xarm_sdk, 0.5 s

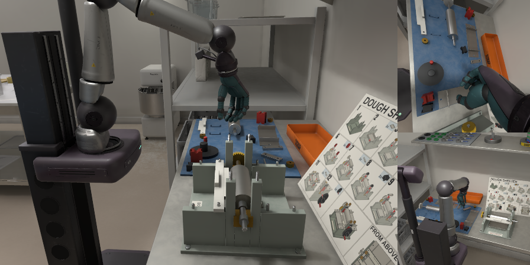R 450 58 165, -23 -29 -93, 61 70 -37, 22, tips 15 28 125, 21 65 125, 4 66 125, -12 67 122, -27 68 109. Base. Camera 450 -843 439, -9 94 -34, 100 8 -2
arm.set_servo_cartesian([450.3, 57.9, 165.0, -158.1, 0.9, 139.1])
arm.set_gripper_position(199)
arm.move_thumb(15.2, 28.2, 124.5)
arm.move_index(20.9, 65.3, 125.0)
arm.move_middle(3.9, 66.0, 124.8)
arm.move_ring(-12.4, 66.6, 121.8)
arm.move_little(-27.4, 68.5, 109.2)
base.move(0.0, 0.0, 0.0)

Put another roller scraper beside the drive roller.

arm.set_servo_cartesian([428.5, 200.8, 132.7, -160.1, 0.6, 120.8])
arm.set_gripper_position(194)
arm.move_thumb(15.1, 28.2, 124.6)
arm.move_index(20.8, 65.6, 124.8)
arm.move_middle(4.4, 66.0, 125.1)
arm.move_ring(-12.5, 66.4, 121.5)
arm.move_little(-27.0, 68.7, 109.1)
base.move(-0.1, -0.1, 0.0)
